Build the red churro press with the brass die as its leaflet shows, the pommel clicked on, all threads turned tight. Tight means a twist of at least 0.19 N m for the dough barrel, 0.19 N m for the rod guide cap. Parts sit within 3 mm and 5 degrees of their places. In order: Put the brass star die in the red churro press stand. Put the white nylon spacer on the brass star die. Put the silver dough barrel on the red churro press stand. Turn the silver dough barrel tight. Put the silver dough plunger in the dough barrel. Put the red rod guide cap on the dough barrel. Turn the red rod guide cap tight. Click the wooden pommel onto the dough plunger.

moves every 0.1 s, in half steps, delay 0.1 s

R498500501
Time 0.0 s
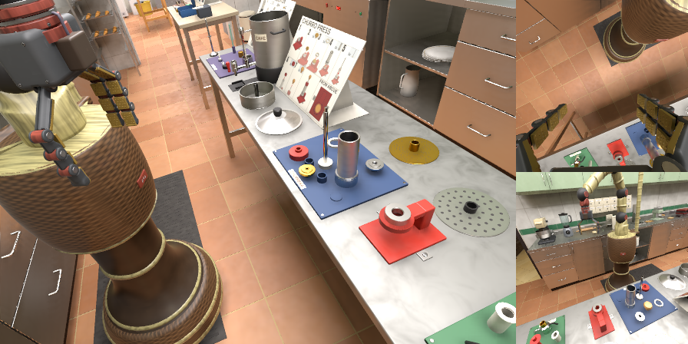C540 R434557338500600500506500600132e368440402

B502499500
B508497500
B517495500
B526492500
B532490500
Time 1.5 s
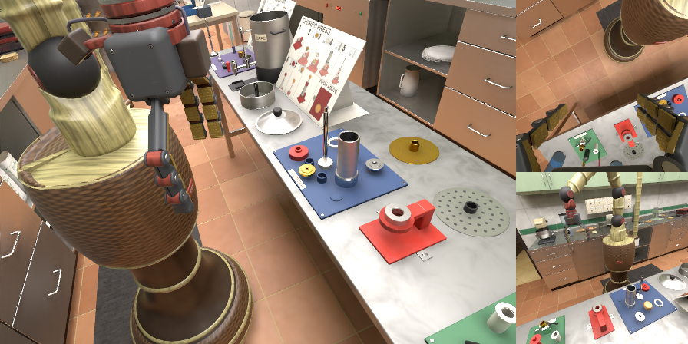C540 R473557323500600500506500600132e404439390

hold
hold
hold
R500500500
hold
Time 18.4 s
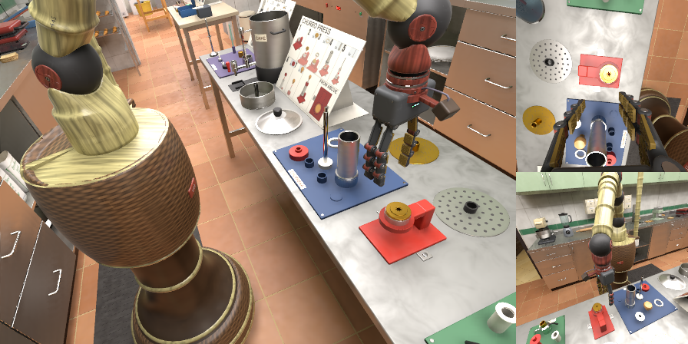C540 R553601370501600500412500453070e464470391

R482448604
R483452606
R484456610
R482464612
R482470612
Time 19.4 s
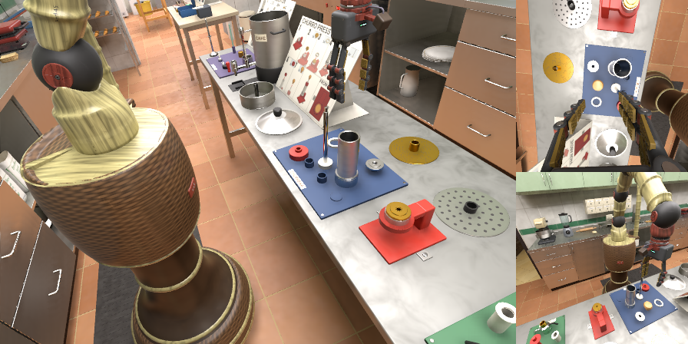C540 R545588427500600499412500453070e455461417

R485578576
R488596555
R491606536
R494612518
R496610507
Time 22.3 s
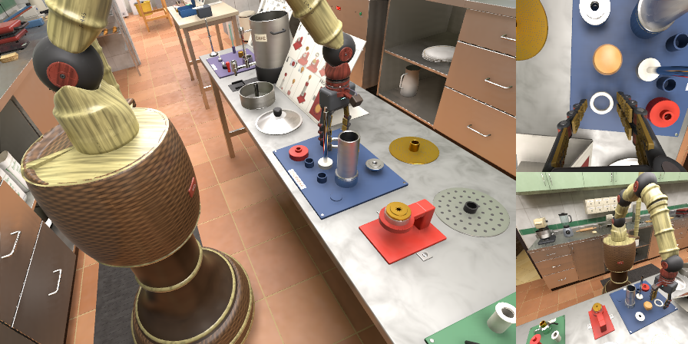C540 R543639443500600500412500453062e474488427

hold
R498498499500500500474
hold
hold
hold
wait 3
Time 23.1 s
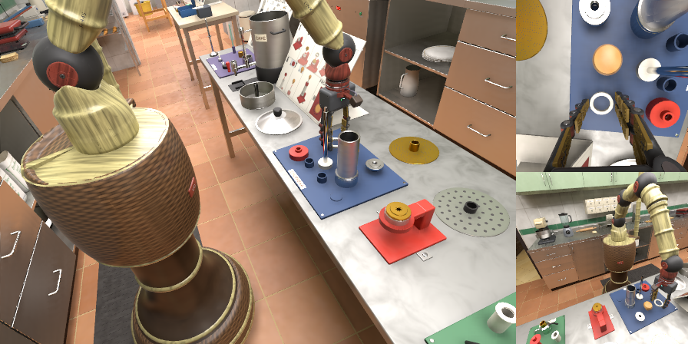C540 R543639443500600500412500453048e474488427

hold
hold
R498498499
hold
hold
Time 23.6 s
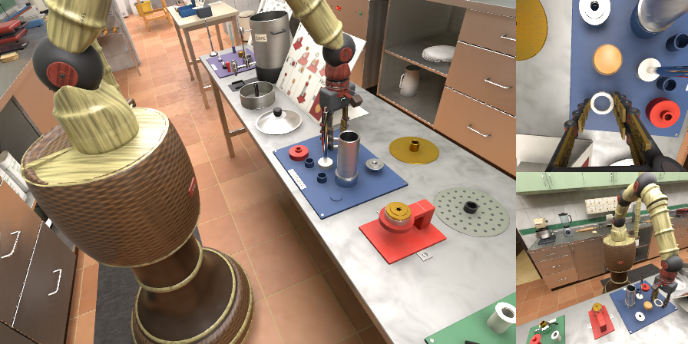C540 R543639443500600500412500453046e474488427

R498486499
R498468499
R498440499
R498416499
R499394496
R499384490
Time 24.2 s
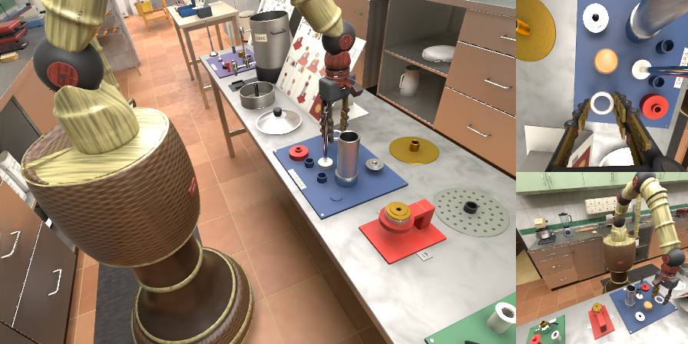C540 R543626443501600500412501453046e468478426

R501382479
R503386466
R505394449
R509404431
R512420412
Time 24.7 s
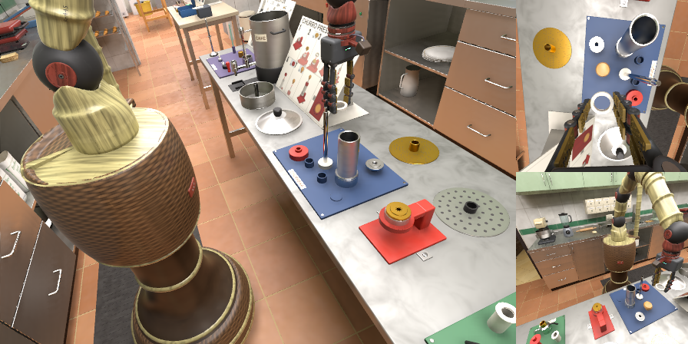C540 R544598435501600500412501452046e457464418

R513438399
R514458389500500500500
R515476384
R514492382
R516504382
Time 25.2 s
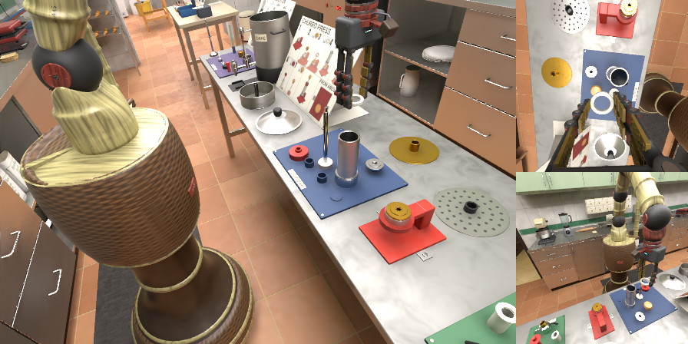C540 R548587409500600501412501453046e456461406

R514516382
R514522382
R513530385
R513536387
R512546391
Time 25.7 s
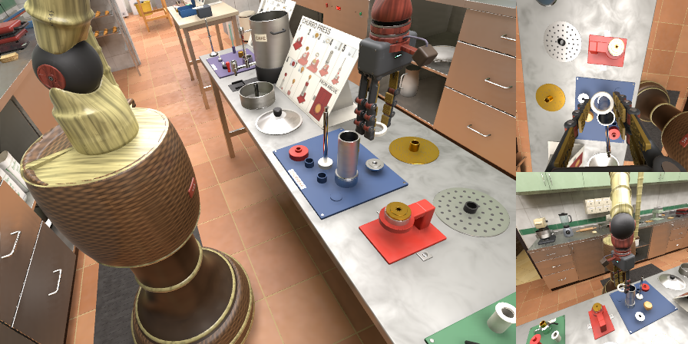C540 R552592380500600501412500453046e461467393

R511552394
R511558400
R511562410
R507560432
R503552456
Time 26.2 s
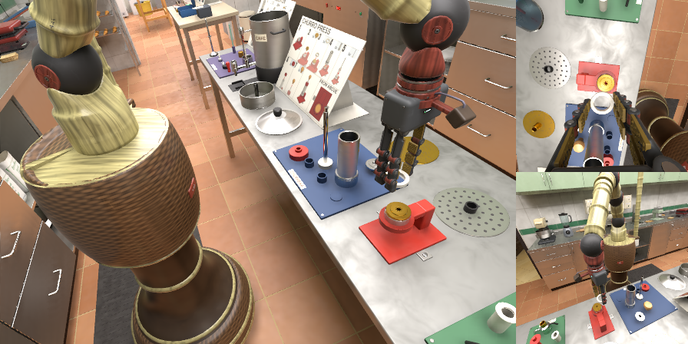C540 R556606354500600501412500453046e469479380

R501532479
R499516496
hold
hold
hold
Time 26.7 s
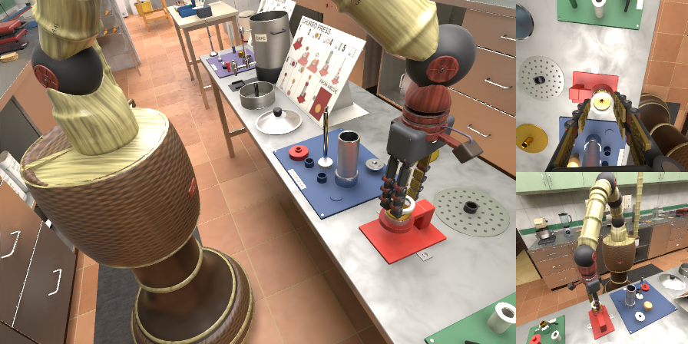C540 R556613350500600500412500453046e471482378

R498498501
hold
hold
hold
R497498505
hold
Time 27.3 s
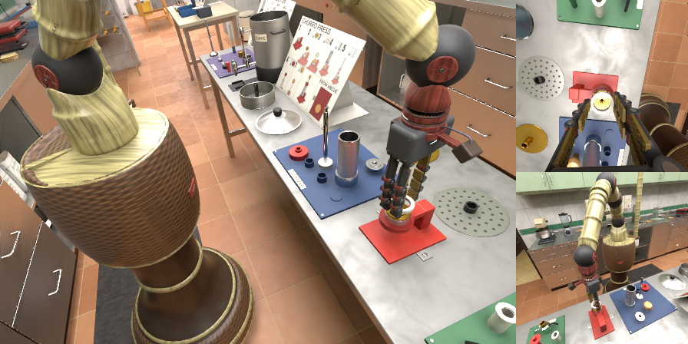C540 R556613350500600500412500453046e471482378

hold
hold
R496506501
R496514501
R496520501
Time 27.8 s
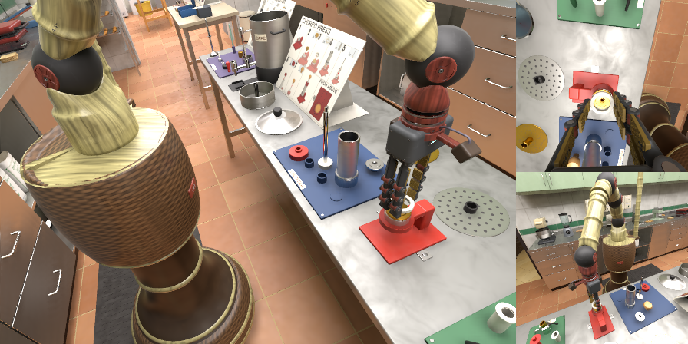C540 R556614351500600500412500453046e471483378

R498518501
R498512501
R498506501
hold
hold
R497500503500500500514
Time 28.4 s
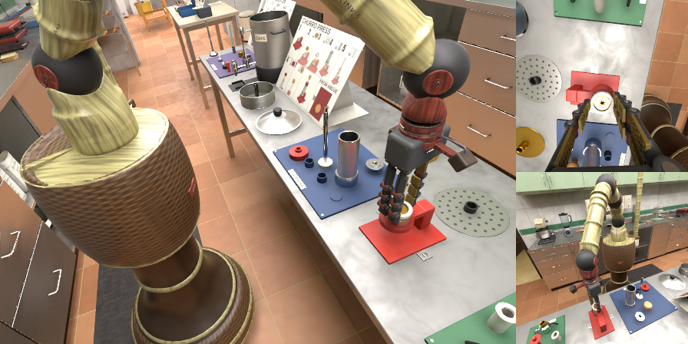C540 R556617350500600500412500453046e472484378

hold
hold
hold
R498498501
hold
hold
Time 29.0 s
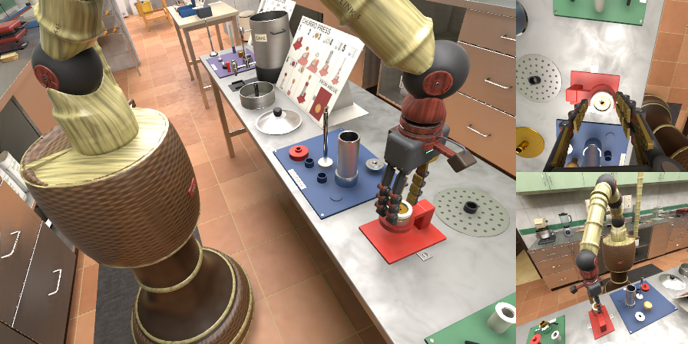C540 R556617351500600500412500453061e473484378

hold
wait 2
R498488501500500500512
R497476503
R492456517500494500500
R486444535500486500500
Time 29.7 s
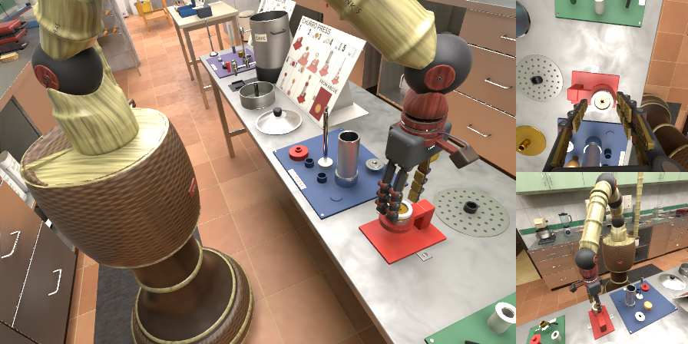C540 R556613351500600500413500451062e471482379

R481440561500478500500
R473448584500472500500
R468460598500468500500
R467468600500468500500
R467474602501468502500
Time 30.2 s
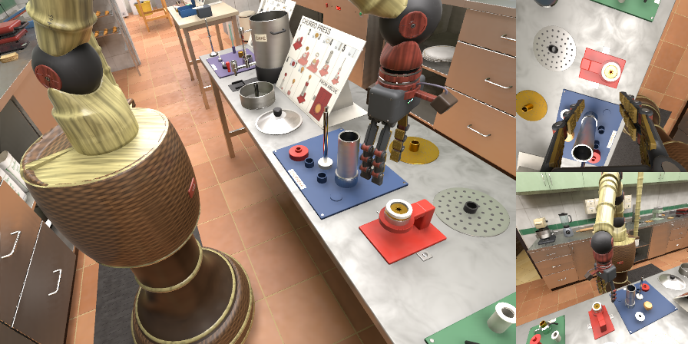C540 R550602372501600499427500432073e463470390

R469476601502470501500
R468482599502470501500
R468486591502472501500
R474490573500480500500
R481492553500488500500
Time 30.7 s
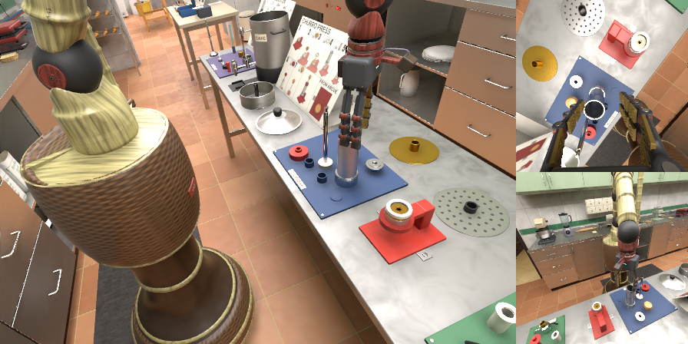C540 R543597397501600499446500416073e456463402

R489494530502494501500
R493496514
hold
hold
hold
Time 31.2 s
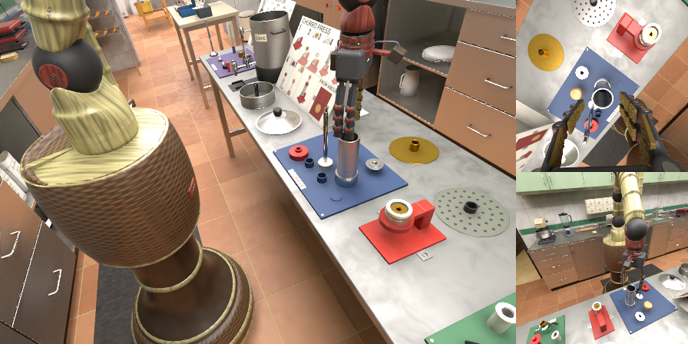C540 R542597400500600500447500415073e455462403

hold
hold
R497498495
hold
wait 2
R497508497499500498492
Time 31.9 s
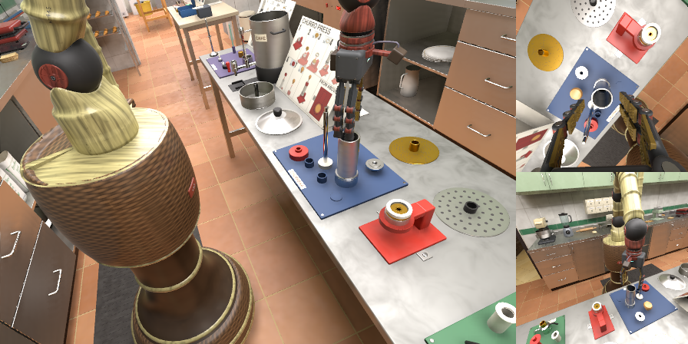C540 R542597399500600500447500415073e455462403

R497518497
R497538495
R497554497
R495566497
R496566499
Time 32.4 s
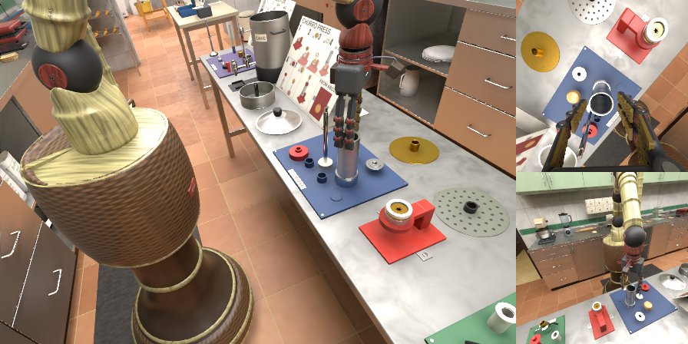C540 R542608399500600500447500415065e460467403

R498552499
R496538499
R498520499
R498510499
hold
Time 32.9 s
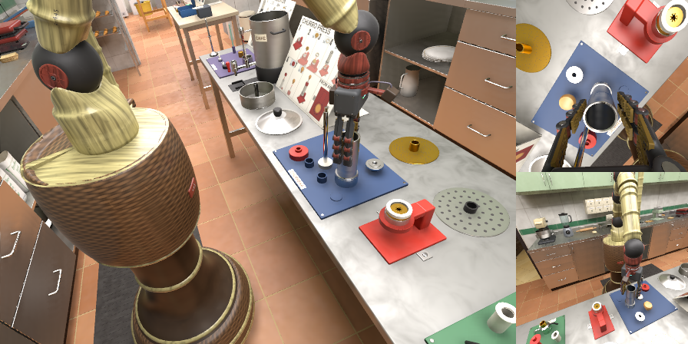C540 R542617399500600500447500415065e464472403

hold
R498498499
hold
hold
R498498499500500500474
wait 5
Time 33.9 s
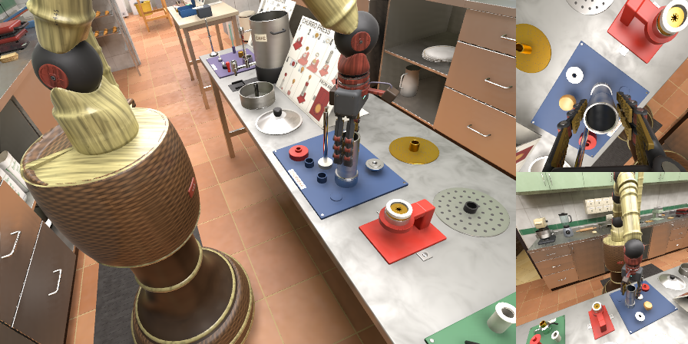C540 R542617399500600500447500415055e464472403

hold
hold
hold
hold
hold
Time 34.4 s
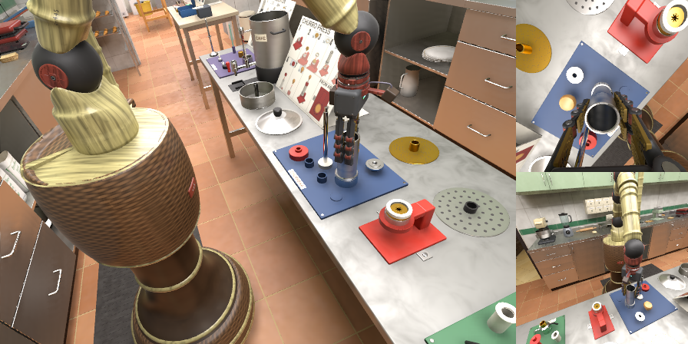C540 R542617399500600500447500415050e464472403

hold
R497488497
R497476497
R499452498
R498434494
R503422479
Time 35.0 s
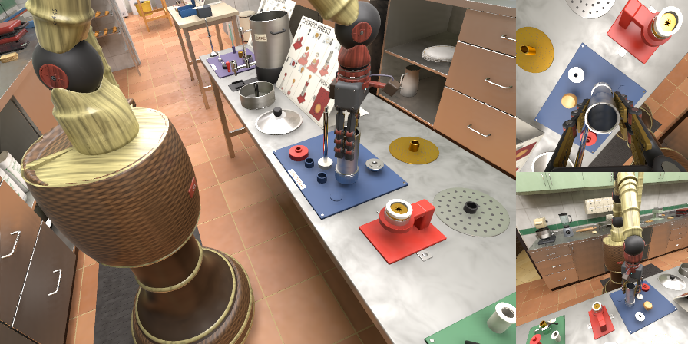C540 R542609399501600500447500415050e460468403

R509422456
R519428431
R525438415
R529448405
R528454404500502500500
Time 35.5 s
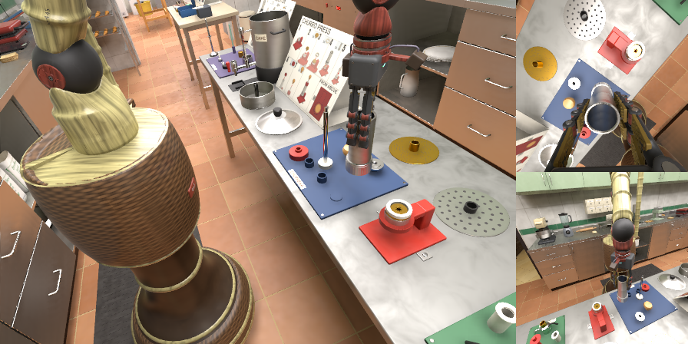C540 R547593382500600501447500415050e457464395

R528458404
R526462402
R526470404
R525478408
R520490426
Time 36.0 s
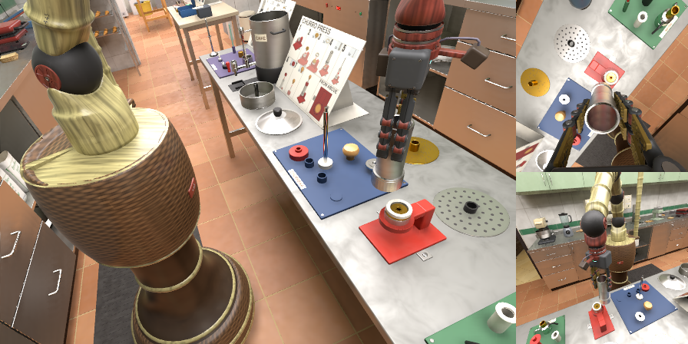C540 R554585358500600501447501415050e461467384

R515498446
R505504474
R502502491
hold
hold
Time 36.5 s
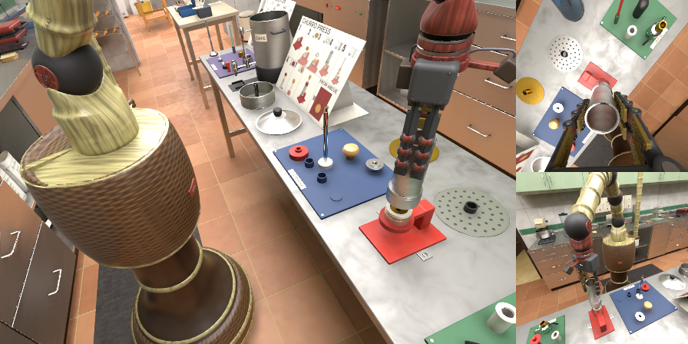C540 R556586350500600500447500415050e463470381

hold
hold
R497498503
R497496505
R497496505
hold
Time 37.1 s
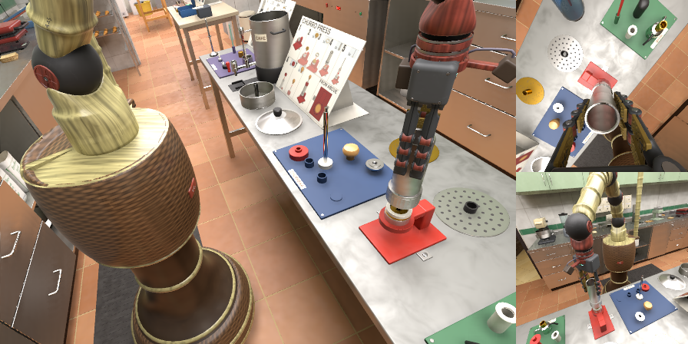C540 R556586351500600500447500415050e463470381

hold
hold
R496506501
R496516501
R496526501
R498528501
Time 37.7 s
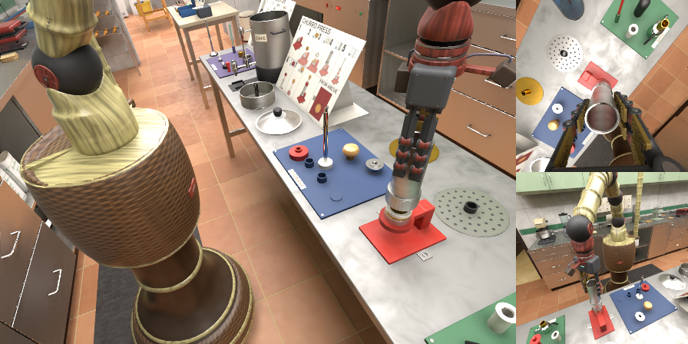C540 R556589351500600500447500415050e464471381

R496526501
R496520501
R496514501
R496512501
R496512501
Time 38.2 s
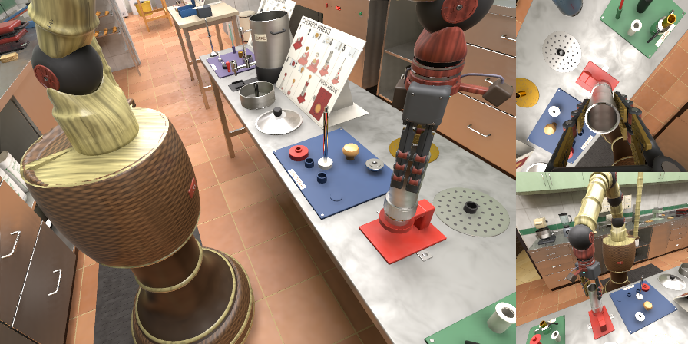C540 R556595351500600500447500415050e465474380

R498512501
R498510501
R499506502
hold
R498500501
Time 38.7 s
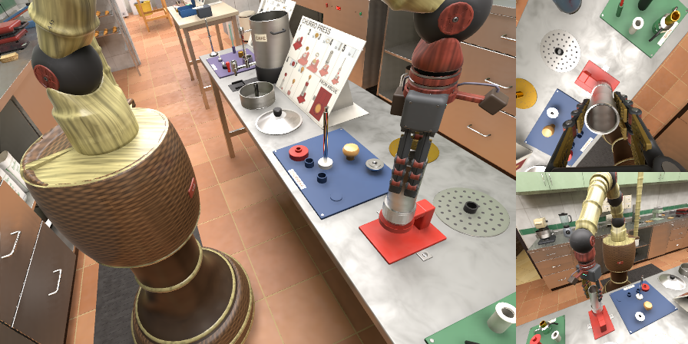C540 R556598351500600500447500415050e466475380

hold
hold
R498500499499548498500
R498500499500594500500
R498500499500618500500
R498500499500618500500
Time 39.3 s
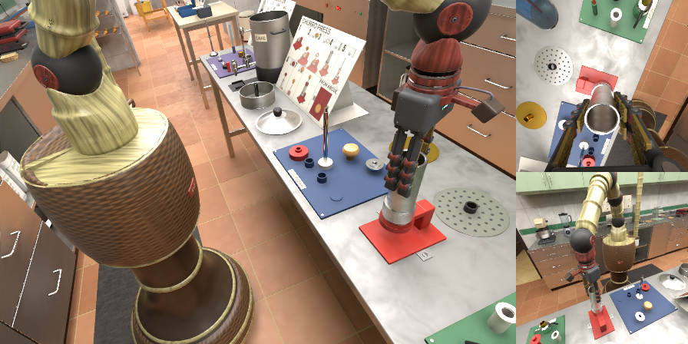C540 R556598351500600500412500452050e466475380

R498500499500620500500
R496500499500620500500
R496500499500620500500
R496500499500620500500
R496500501500620500500
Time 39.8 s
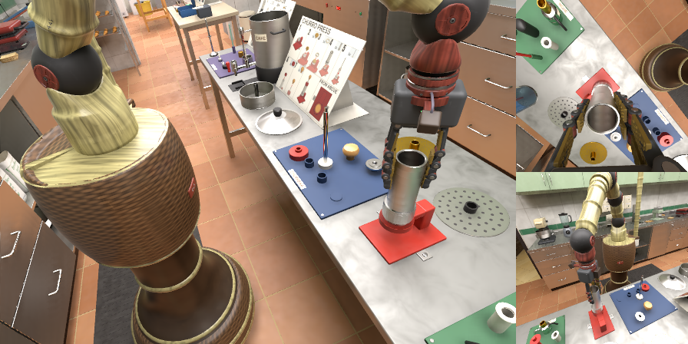C540 R556598350501600500414501552050e466475380

R496500501500620500500
R496500501500620500500
R498500501500620500500
R498500501502620499500
R498500501502620499500
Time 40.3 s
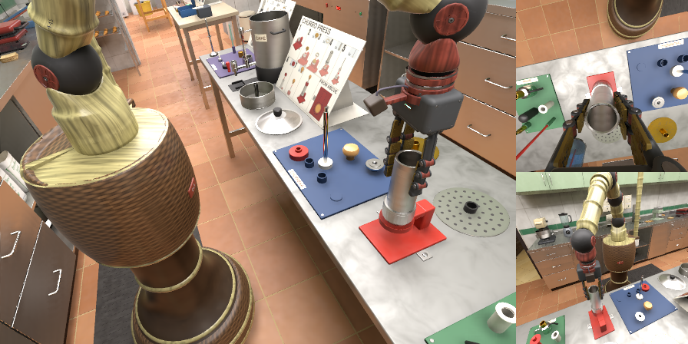C540 R556598351500600499501501600050e466475380

R498500501502620499500
R498500501502620499500
R498500501502620499500
R498500501502620499500
R498500501501620498500
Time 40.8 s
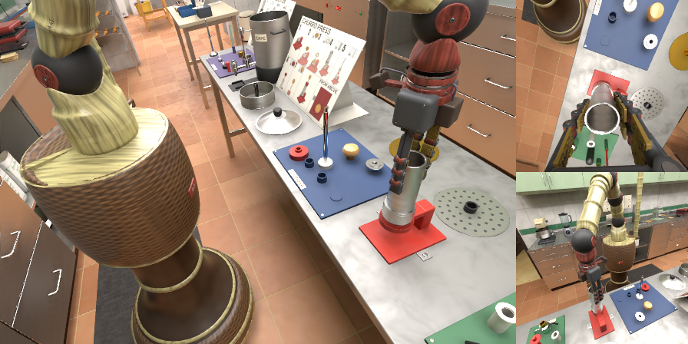C540 R556598351500600500587500549050e466475380

R498500501499620498500
R498500501499620498500
R498500501499620498500
R500500500499620498500
R499500498499618498500
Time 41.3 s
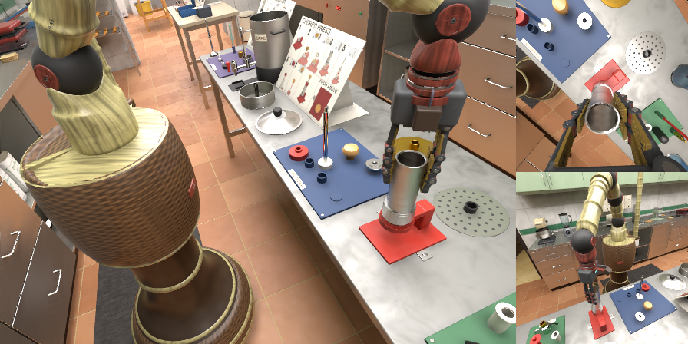C540 R556598351500600500586500449050e466475380

R499500498499618498500
R499500498500618500500
R498500499500620500500
R498502499500612500511
R498502499500572500500
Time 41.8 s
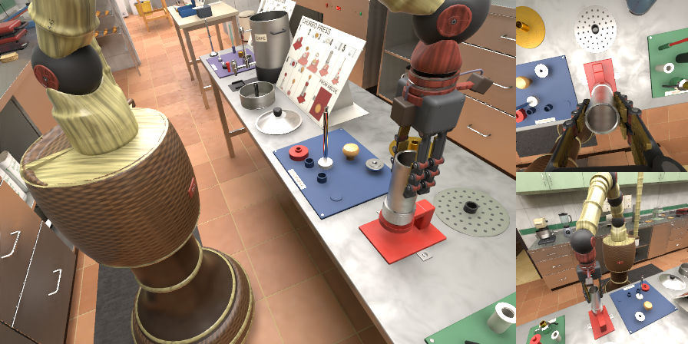C540 R556598351500600500500500400050e466475380

R498502499500528500500
hold
R498500501500500500500
hold
hold
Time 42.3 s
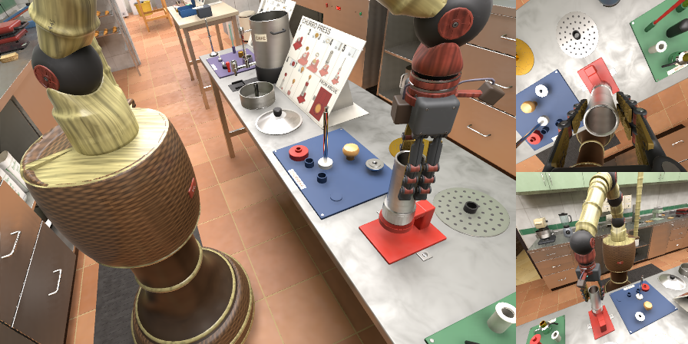C540 R557599351500600500487500401061e467475380

hold
hold
hold
R496498501500454500500
R496498501500406500500
R496498501499382498500
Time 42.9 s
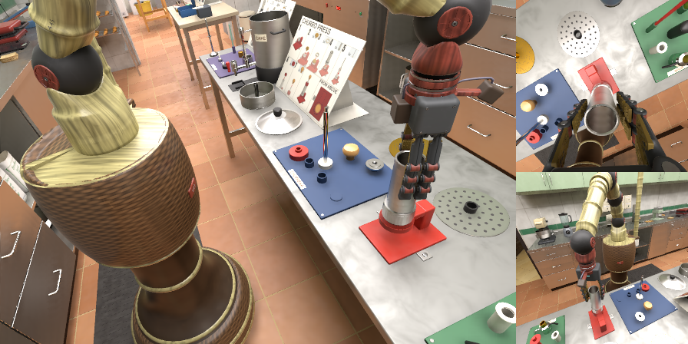C540 R556599351500600500508500400061e467475380

R498498501499382498500
R496496501500382500500
R498496501500382500500
R498498501500382500500
R496498501500380500500
